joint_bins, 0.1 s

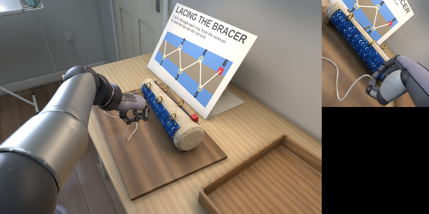R joints 142 66 41 134 59 71 -92, 460 -206 95, 11 -5 -99, 95 -30 12, 0, tips 15 32 90, 16 45 91, 5 37 56, -8 35 50. Torso joints 655. Base. Camera 208 -573 509, 52 57 -63, 74 -67 1

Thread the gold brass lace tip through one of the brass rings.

122 109 135 119 128 131 142 1 128 128 128 128 128 128 128 128 128 128 128 128 128 128 128 128
